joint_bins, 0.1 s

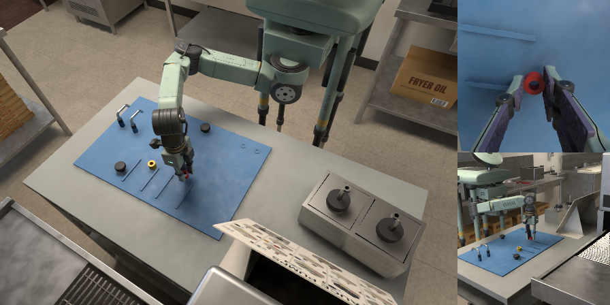R joints 72 104 -76 104 -73 100 115, 675 -149 953, 0 0 -100, -99 -17 0, 24. Torso joints 615. Base. Camera 1031 275 1774, -49 -33 -81, -50 86 -5

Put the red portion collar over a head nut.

128 128 128 128 128 128 128 30 128 128 128 128
